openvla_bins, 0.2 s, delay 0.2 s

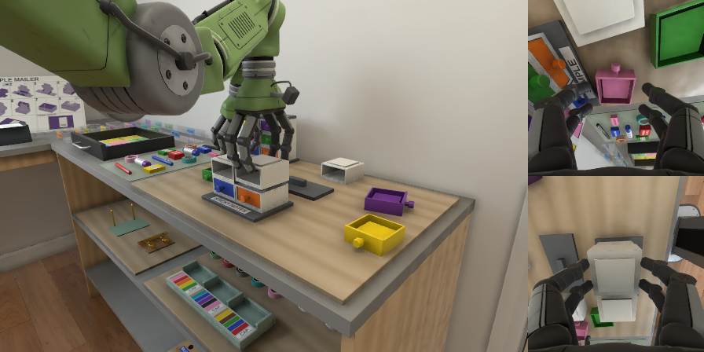R -5 -32 619, 3 95 31, -73 23 -64, 71, tips 18 -44 147, 18 42 147, -18 42 147, -18 -44 147. L -80 -84 912, -13 83 54, -86 18 -48, 72, tips 18 44 147, 18 -44 147, -18 -44 147, -18 44 147. Base. Camera 275, -2 -95 -32

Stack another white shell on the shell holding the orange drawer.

128 130 129 128 128 128 113 128 127 128 128 132 128 128 133 128 128 124 128 128 128 128 128 128 128 147 128 128 128 128 128 128 128 128 128 128 128 128 128 128 128
